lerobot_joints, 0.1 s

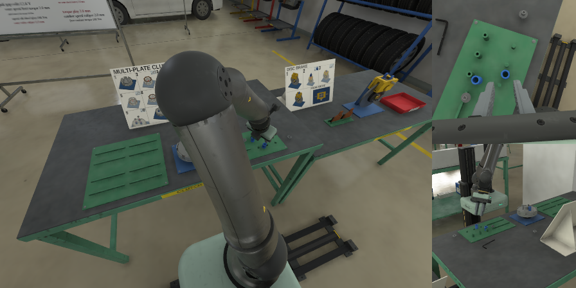R joints -39 27 -74 130 26 21 15, 414 -244 87, 19 -42 -89, -91 -41 0, 29. Torso joints 469. Base. Camera 6 124 626, 62 -22 -75, -34 -94 0
{"j1.pos": -38.9, "j2.pos": 26.5, "j3.pos": -73.9, "j4.pos": 129.9, "j5.pos": 26.0, "j6.pos": 20.9, "j7.pos": 14.8, "grip.pos": 26, "t1.pos": 469.0, "forward.pos": 0.0, "left.pos": 0.0, "turn_left.pos": 0.0}

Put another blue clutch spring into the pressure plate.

{"j1.pos": -38.9, "j2.pos": 26.5, "j3.pos": -73.9, "j4.pos": 129.9, "j5.pos": 26.0, "j6.pos": 20.9, "j7.pos": 14.9, "grip.pos": 33, "t1.pos": 468.9, "forward.pos": 0.0, "left.pos": 0.2, "turn_left.pos": 0.0}
